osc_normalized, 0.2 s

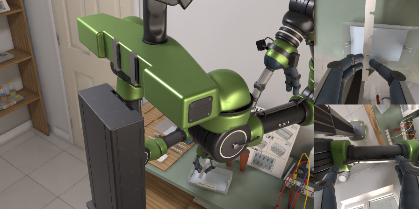R 245 -237 1645, 0 0 -100, 100 0 0, 126, tips 0 -75 146, 12 74 147, -12 74 147. L 436 222 940, -3 3 -100, 56 -83 -4, 12, tips 0 14 145, 12 -15 146, -12 -14 147. Base. Camera -432 -760 2128, 45 72 -54, 85 -53 0

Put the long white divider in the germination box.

[0.000, 0.000, 0.000, 0.000, 0.000, 0.000, -1.00, 0.000, 0.000, 0.000, 0.000, 0.000, 0.000, 0.000, 0.000, 0.000, 0.002, 0.003, 0.000, 0.000, 0.000, 0.000, 1.00, 0.000, 0.000, 0.000, 0.000, 0.000, 0.000, 0.000, 0.000, 0.000, 0.000, 0.000, 0.000]
